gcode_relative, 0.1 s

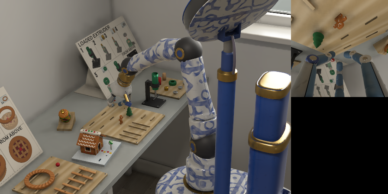R 555 -182 70, 47 -22 -85, 84 41 36, 27, tips 0 -21 147, 18 11 146, -18 11 147. Base. Camera -475 1357 1085, 44 -76 -48, -88 -48 -4

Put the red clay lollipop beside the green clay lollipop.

G91 G1 X10.0 Y-16.3 Z-1.5 A-0.5 B-0.4 C-0.9 S26.8
